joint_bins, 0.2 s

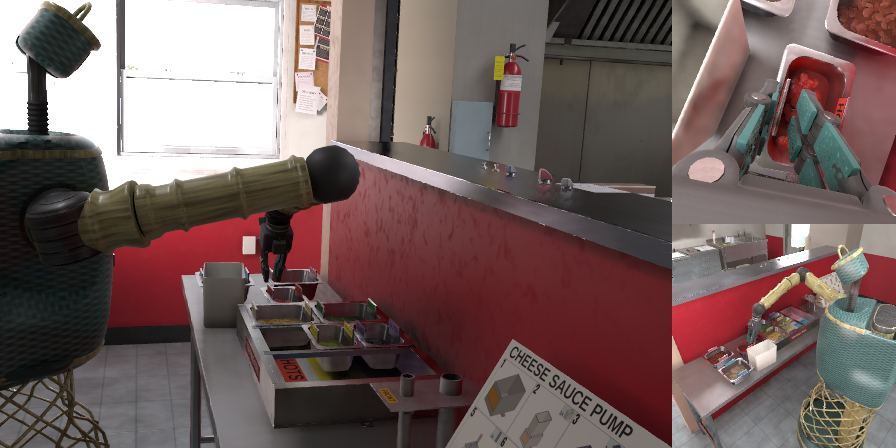R joints 106 27 71 112 98 51 4, 661 121 134, 9 40 -91, 98 -20 0, 21. Torso joints 579. Camera -186 -1732 630, 48 86 -17, 87 -48 4

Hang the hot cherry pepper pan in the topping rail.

125 127 126 127 124 125 129 48 128
